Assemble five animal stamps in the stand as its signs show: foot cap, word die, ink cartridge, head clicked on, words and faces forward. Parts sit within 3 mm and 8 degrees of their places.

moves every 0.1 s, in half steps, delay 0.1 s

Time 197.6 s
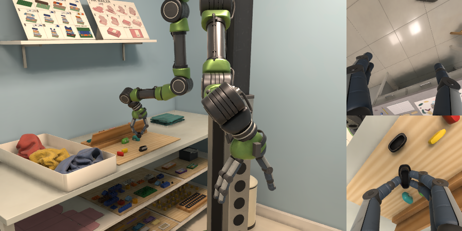C513 R443630704497600501407498465015t500485645i512518646m488518647e505557668 L542589429500600500594500533126t500575645i512426647m488426647e534537508

R387458525500400497500
R389460523500400500500
R386462523500400500500
R386466523500400500500
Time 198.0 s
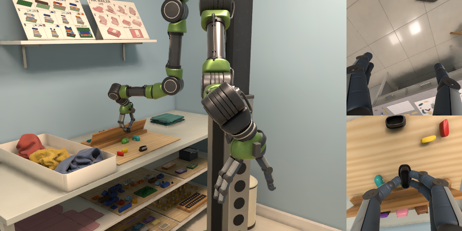C513 R425623708499600499439499421015t500485645i512518646m488518647e495556671 L542589428500600500594500533126t500575645i512426647m488426647e534537508

R385470522500400500500
R383474520500400503500
R382482519500398503500
R382496516500398503500
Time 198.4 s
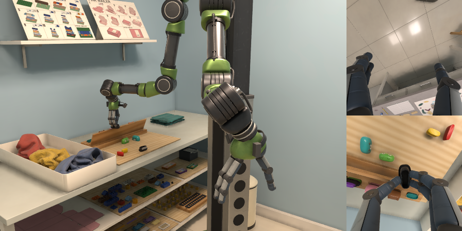C513 R406618711500600498490498401015t500485645i512518646m488518647e486555674 L542589428500600500594500533126t500575645i512426647m488426647e534537508

R384512515500400503500
R387532509500400503500
R393550507498400501500
R403560503498408501500
